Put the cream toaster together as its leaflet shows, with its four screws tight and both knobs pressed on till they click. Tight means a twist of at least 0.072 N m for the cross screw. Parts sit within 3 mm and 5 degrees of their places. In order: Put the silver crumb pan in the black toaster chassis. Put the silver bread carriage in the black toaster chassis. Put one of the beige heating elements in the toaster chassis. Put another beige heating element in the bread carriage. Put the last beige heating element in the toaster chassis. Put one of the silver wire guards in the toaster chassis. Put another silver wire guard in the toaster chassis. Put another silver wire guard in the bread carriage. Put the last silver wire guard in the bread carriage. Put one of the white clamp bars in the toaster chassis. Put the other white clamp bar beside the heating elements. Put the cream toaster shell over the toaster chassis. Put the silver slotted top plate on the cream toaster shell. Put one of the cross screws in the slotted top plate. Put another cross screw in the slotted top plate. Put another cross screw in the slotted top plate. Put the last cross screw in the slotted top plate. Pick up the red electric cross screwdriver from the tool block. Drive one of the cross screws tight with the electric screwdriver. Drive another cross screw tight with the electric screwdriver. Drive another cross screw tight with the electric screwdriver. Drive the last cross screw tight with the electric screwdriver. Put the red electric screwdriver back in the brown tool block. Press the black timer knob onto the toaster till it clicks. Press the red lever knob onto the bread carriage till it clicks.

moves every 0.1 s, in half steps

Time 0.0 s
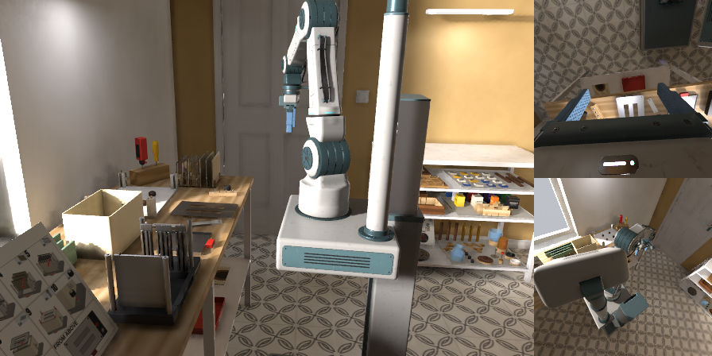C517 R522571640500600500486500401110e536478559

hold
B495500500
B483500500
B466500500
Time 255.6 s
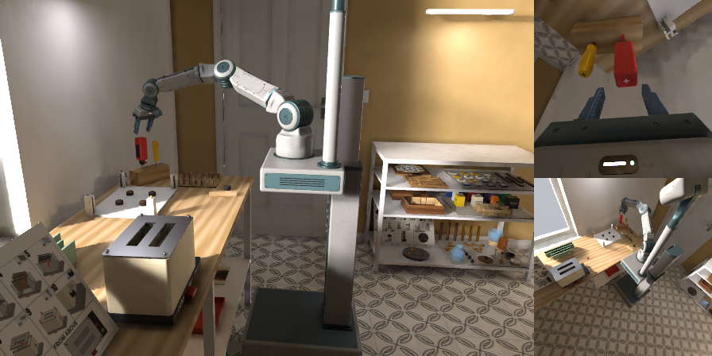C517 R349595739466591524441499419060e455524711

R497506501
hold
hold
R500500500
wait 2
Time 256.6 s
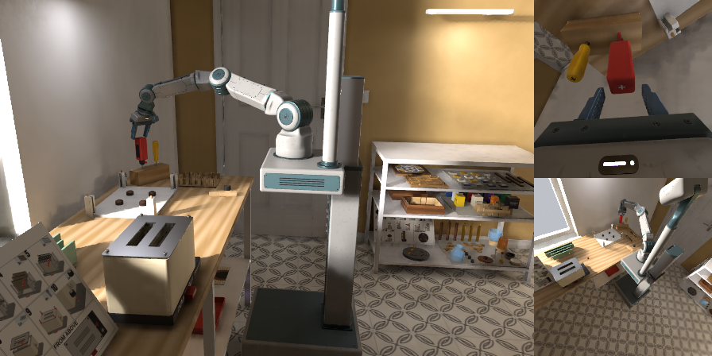C517 R345603740466591524441499419060e451531710

R502566501
R500568500
R498562499
R500552500
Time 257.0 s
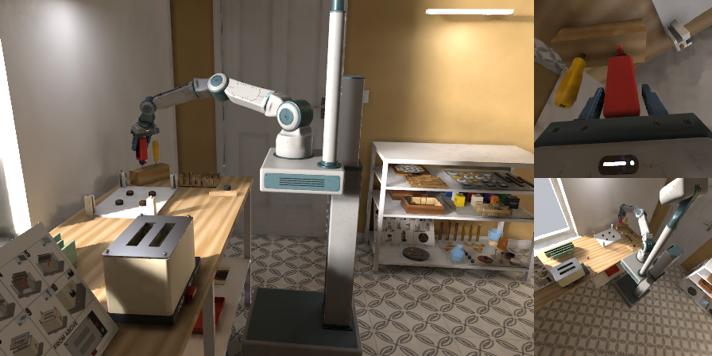C517 R345616740466591524441499420060e449538710

R502530501
hold
hold
R501498498500500500460
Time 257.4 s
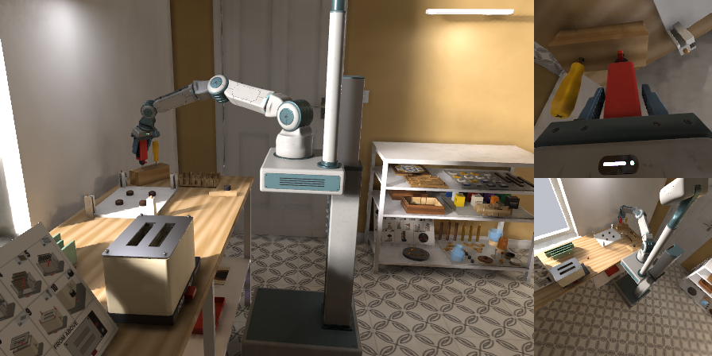C517 R346619740466591524441499420060e449540710

R500500500500500500460
R500500500500500500460
R500500500500500500490
R502500501500500500490
R502500501500500500490
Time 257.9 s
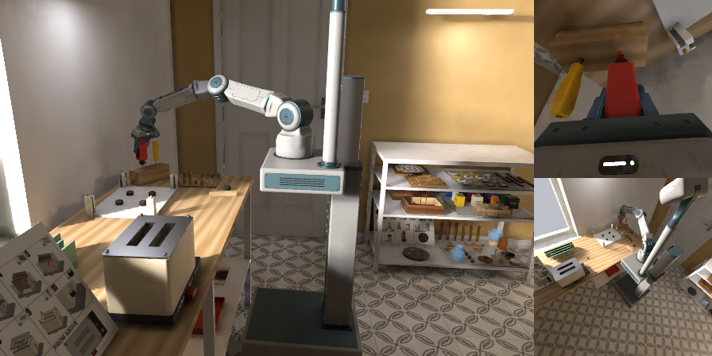C517 R345619740466591524441499419042e449539710

hold
R500500500
hold
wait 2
R500476500
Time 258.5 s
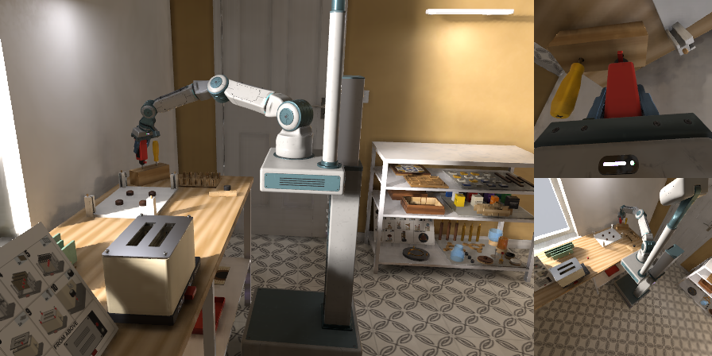C517 R346619740465591524441499419042e449539710

R500452500
R500428500e509470501
R504424498e510468504
R508428488
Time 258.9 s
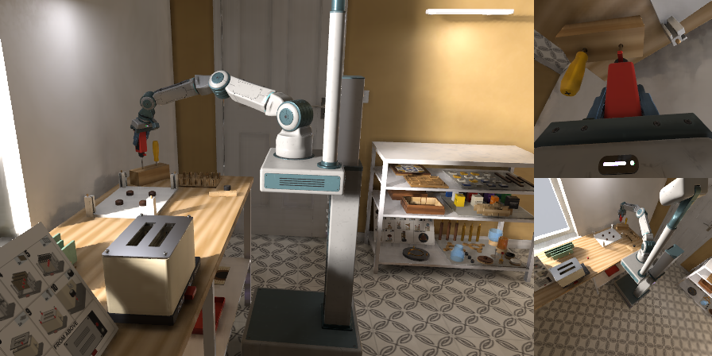C517 R346607740466591524441499419042e450534710

R514436466
R531454429
R546470399
R555480381
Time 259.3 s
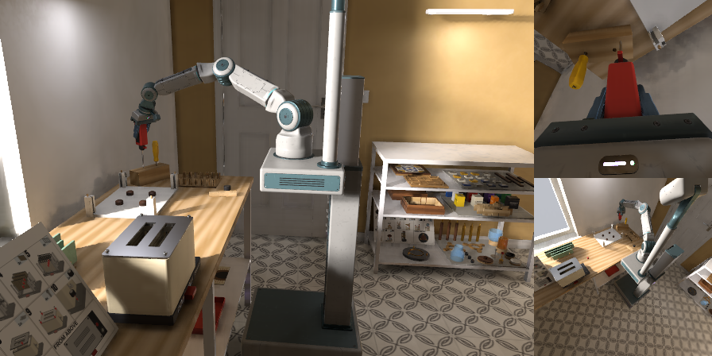C517 R351598727465591524441499419042e456519708

R555480376e530418464
R555480376
R557480377
R557480377
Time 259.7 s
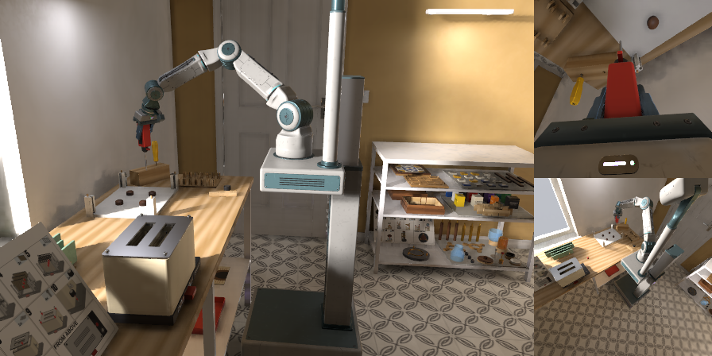C517 R362594702466591524441499419042e462502699

R555482376e520446446
R555482376e517454447
R554482378
R553480375
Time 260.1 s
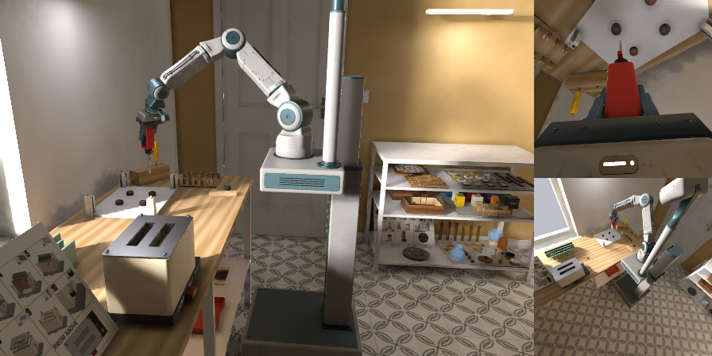C517 R374591677466591524441499419042e466492688

R555480376
R555480376e515470443
R554480378e513476446
R554480378e511480445
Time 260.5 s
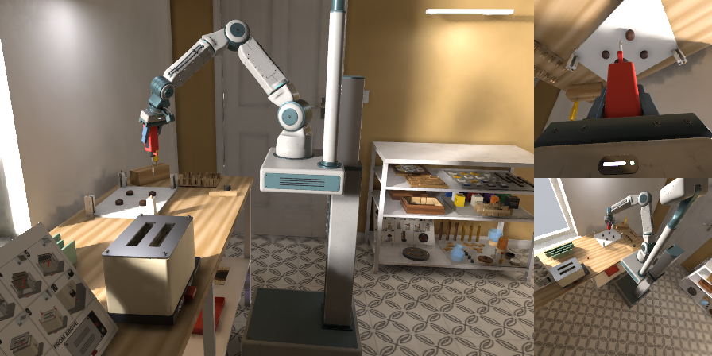C517 R385587652466591524441499419042e469485675

R554480378e509484444
R557480377e508488446
R556482379
R556482379
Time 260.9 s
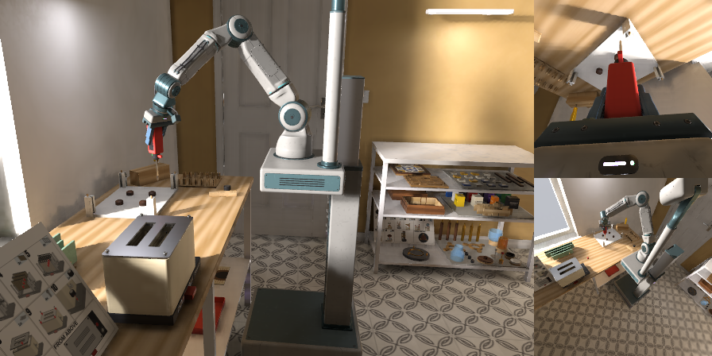C517 R396583627467591524441500419042e470482664

R554480378
R554480378
R554482378e493508444
R556482379e490512441
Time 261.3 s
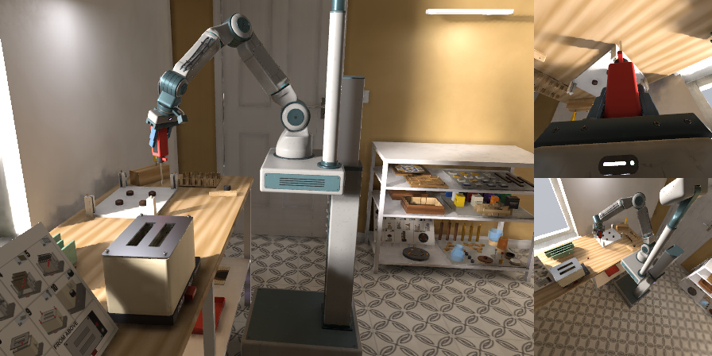C517 R407580602467591524441500419042e470483652

R556482379e492516438
R556482379e494518432
R554480378e494522427
R554480378e496526424
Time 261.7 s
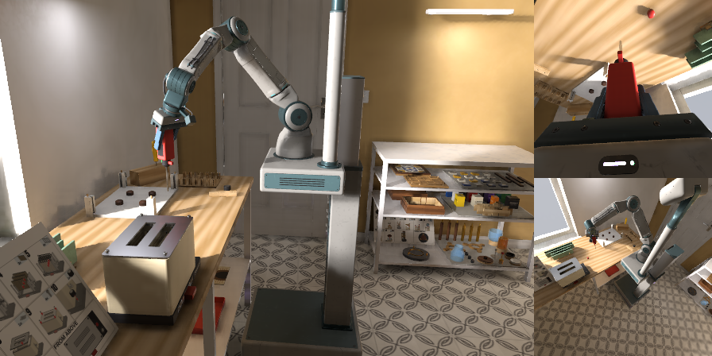C517 R417577581467591525441500419042e468487638

R556482379e499532419
R556482379e504534415
R556480379e508538413
R556480379e513544409
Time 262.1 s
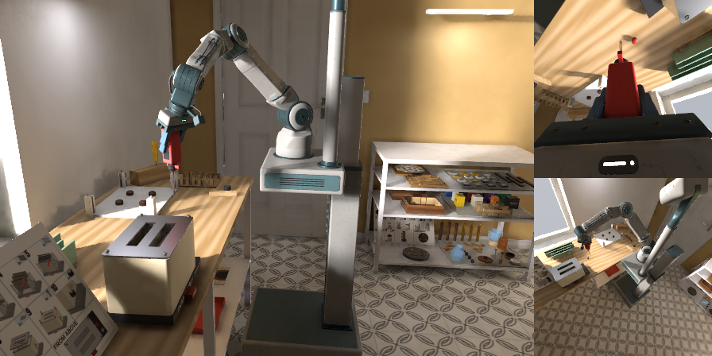C517 R429573553467591525441501419042e469494620

R556482379e521552404
R555482381
R551484386
R542490408499498502500
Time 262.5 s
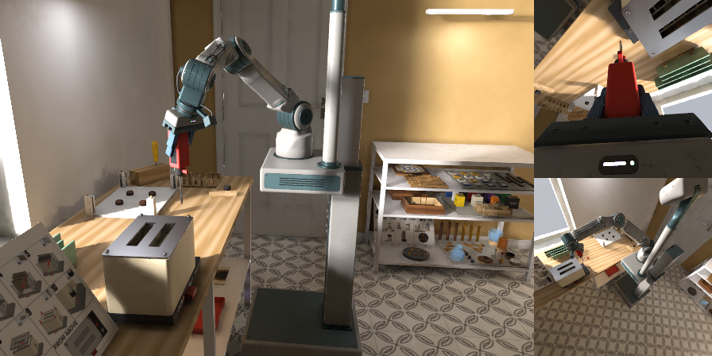C517 R440569528467591525441501419042e474505600

R530496438
R514498471
hold
hold
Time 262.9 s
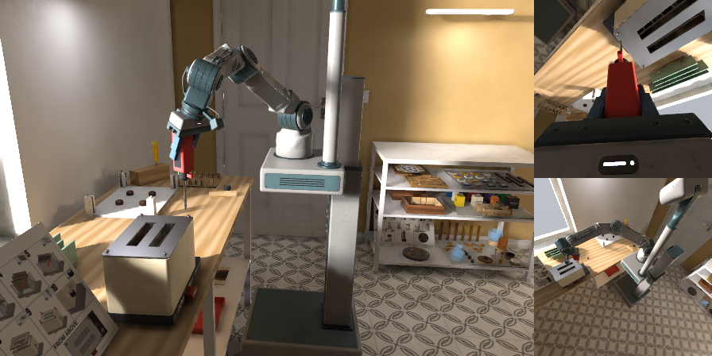C517 R444569520467591525442500419042e479511592

hold
hold
hold
R500496500
hold
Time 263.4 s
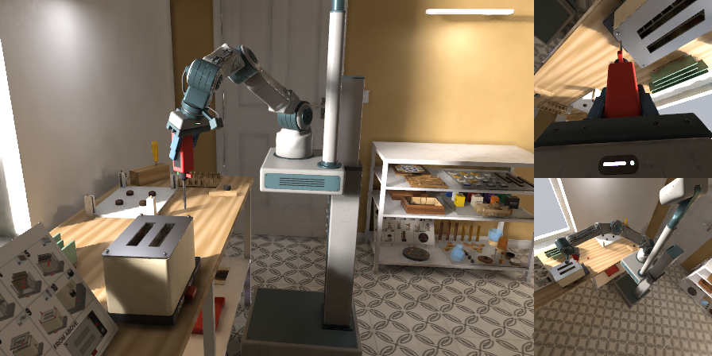C517 R444569520467591525441500419042e479511592

R500496500
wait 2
R507508500
R514518500
R514520500
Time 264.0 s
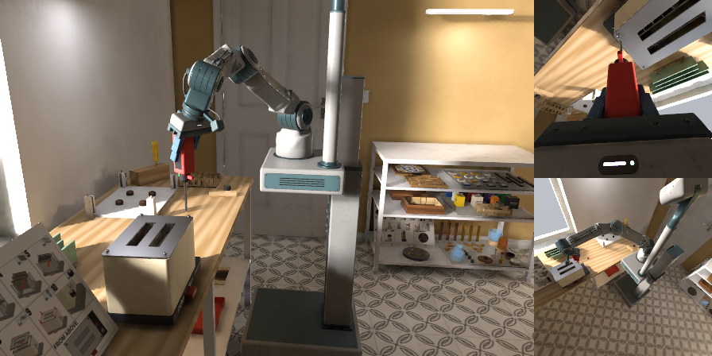C517 R445571520467591525441500419042e479511592

R510516499
R504514500
R501514503
R499510502
